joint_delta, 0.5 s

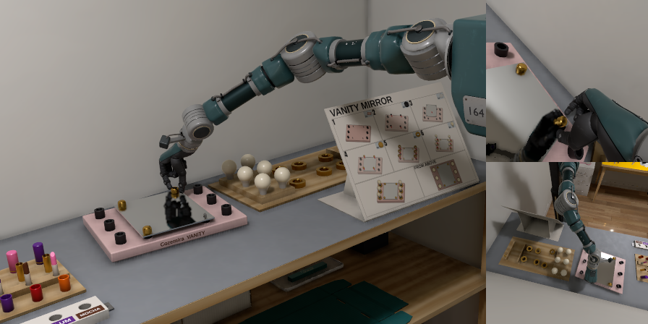R joints 50 82 -86 50 70 -38 66, 355 -792 58, -2 0 -100, 22 -98 0, 19, tips 15 23 125, 15 71 125, 6 44 71, -10 41 63, -22 40 57. Torso joints 748. Base. Camera 1106 683 677, -52 -79 -32, -82 57 -7

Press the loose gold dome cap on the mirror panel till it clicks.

R515524513531488475497500t500500500i500500500m500500502r500499502l501499501 B500500500
